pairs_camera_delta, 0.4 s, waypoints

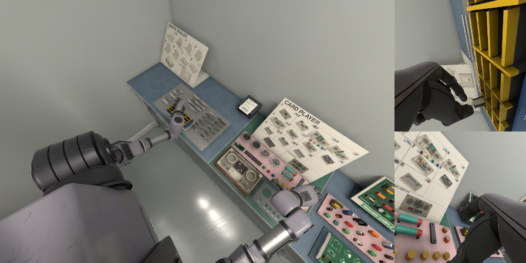R 488 284 674, 39 37 84, 89 -40 -24, 96, tips 15 -12 123, 26 105 124, 5 106 125, -16 106 122, -40 102 103. L -140 -185 932, -59 -48 65, -77 58 -26, 0, tips 23 -35 125, 22 -60 125, 5 -36 73, -11 -33 67, -26 -32 63. Base. Camera 869, 0 -43 -90

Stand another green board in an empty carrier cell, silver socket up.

R: position x=+0 y=+0 z=+0 | L: position x=+49 y=+1 z=-14 rotation rx=-17.2 ry=+13.4 rz=-7.5 thumb thumb_x=+0 thumb_y=+0 thumb_z=+0 index index_x=+0 index_y=+0 index_z=+0 middle middle_x=+0 middle_y=+1 middle_z=+0 ring ring_x=+0 ring_y=+0 ring_z=+0 little little_x=+0 little_y=+0 little_z=-1 | base forward=+0 left=+0 turn_left=+0.0
